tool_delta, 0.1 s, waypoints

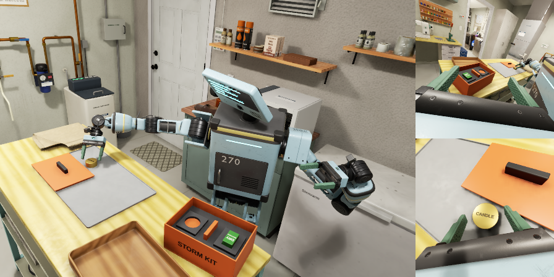R -565 866 1355, -2 74 -67, -100 0 4, 83. L 442 586 905, -98 8 -16, -16 -4 99, 110. Base. Camera 1890, 4 45 89, 100 -9 0

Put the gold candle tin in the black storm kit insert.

R494500514500500500501 L501500500 B500500500
